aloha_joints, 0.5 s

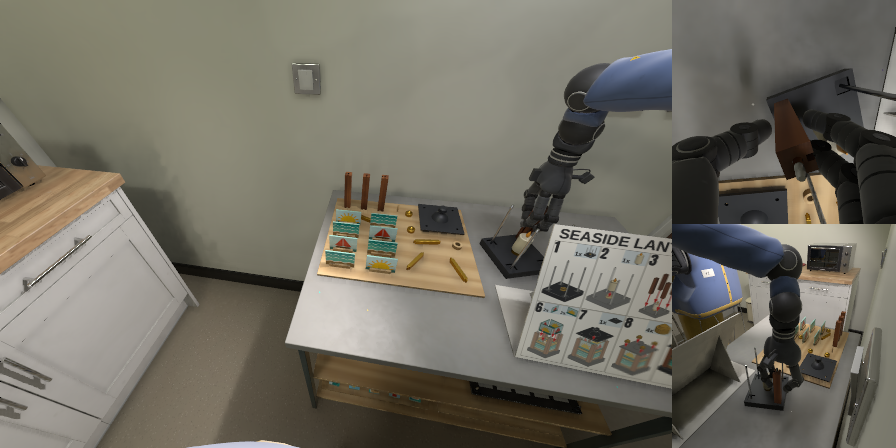R joints 119 32 -134 86 -68 27 -45, 856 -331 103, -7 -3 -100, -100 -6 7, 25, tips 0 -25 176, 15 29 178, -15 15 176. Torso joints 590. Base. Camera 136 21 611, 70 24 -68, 32 -95 -1
[2.074, 0.561, -2.338, 1.508, -1.194, 0.477, -0.777, 0.16, 0.000, -0.025, 0.176, 0.015, 0.029, 0.178, -0.015, 0.015, 0.176, 0.590, 0.000, 0.000, 0.000]

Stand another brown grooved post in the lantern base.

[2.089, 0.559, -2.335, 1.505, -1.208, 0.489, -0.785, 0.19, 0.000, -0.027, 0.176, 0.015, 0.024, 0.178, -0.015, 0.023, 0.177, 0.590, 0.000, 0.000, 0.000]
